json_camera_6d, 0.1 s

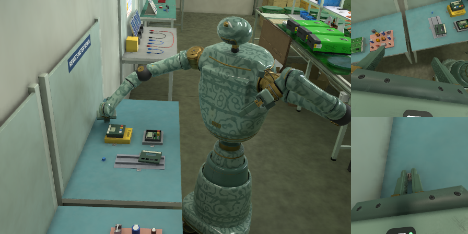R -424 11 2075, -20 26 94, 97 -6 23, 11. L 259 -21 1288, -77 55 31, 28 -15 95, 110. Base. Camera 1774, 5 -88 -47
{"right": {"position": [-0.424, 0.011, 2.075], "rotation": [-0.119, -0.963, 0.242, 0.972, -0.064, 0.226], "gripper": 0.011}, "left": {"position": [0.259, -0.021, 1.288], "rotation": [-0.573, -0.819, 0.032, 0.275, -0.155, 0.949], "gripper": 0.110}, "base": [0.000, 0.000, 0.000]}

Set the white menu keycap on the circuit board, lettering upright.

{"right": {"position": [-0.423, 0.004, 2.072], "rotation": [-0.120, -0.963, 0.241, 0.972, -0.065, 0.225], "gripper": 0.008}, "left": {"position": [0.259, -0.022, 1.288], "rotation": [-0.573, -0.819, 0.033, 0.275, -0.155, 0.949], "gripper": 0.110}, "base": [0.000, 0.000, 0.000]}
